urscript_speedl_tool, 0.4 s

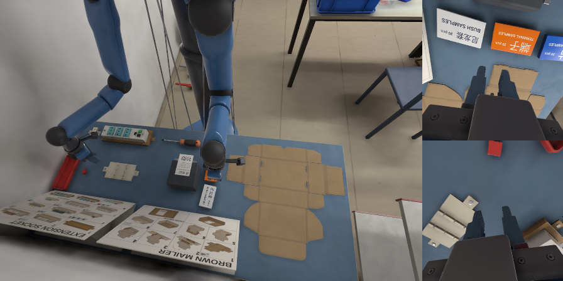R -640 854 359, 1 100 1, -69 0 72, 31. L -54 809 248, 0 100 0, 17 0 99, 24. Base. Camera 921, -9 89 44, 99 10 0

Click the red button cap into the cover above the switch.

speedl(in_tool([0.178, 0.035, 0.018, 0.00, 0.00, 0.60]), a=5) # right
rq_move(171) # right
speedl(in_tool([0.000, 0.000, 0.000, 0.00, 0.00, 0.00]), a=5) # left
rq_move(191) # left
set_base([0.000, 0.000, 0.000])
